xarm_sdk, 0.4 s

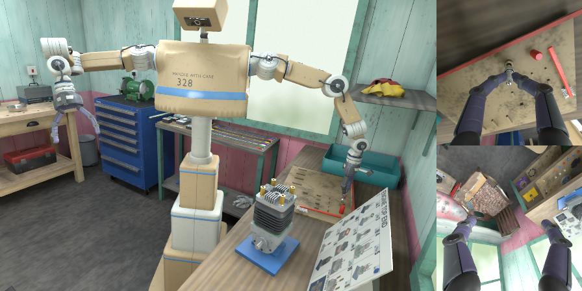R 404 -371 1212, 30 33 -89, -35 91 22, 120, tips 0 -68 146, 0 68 147. L 95 704 935, 1 0 -100, 76 -65 1, 4, tips 0 11 146, 0 -10 147. Base. Camera 1174 189 1519, -93 -8 -36, -11 99 6
right.set_servo_cartesian([404.2, -370.7, 1212.1, 166.2, 23.2, -164.2])
right.set_gripper_position(806)
right.move_thumb(0.0, -68.4, 145.9)
right.move_index(0.0, 67.7, 146.9)
left.set_servo_cartesian([95.1, 703.7, 934.7, 179.6, -0.1, 49.1])
left.set_gripper_position(29)
left.move_thumb(0.0, 11.1, 145.9)
left.move_index(0.0, -9.8, 146.8)
base.move(0.0, 0.0, 0.0)

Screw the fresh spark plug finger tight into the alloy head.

right.set_servo_cartesian([404.3, -370.3, 1212.2, 166.2, 23.3, -164.2])
right.move_index(0.0, 67.4, 147.0)
left.set_servo_cartesian([107.2, 701.0, 947.5, 179.6, 0.0, 52.1])
left.set_gripper_position(0)
left.move_thumb(0.0, -1.6, 140.1)
left.move_index(0.0, 10.0, 137.2)
base.move(0.1, 0.0, 0.0)
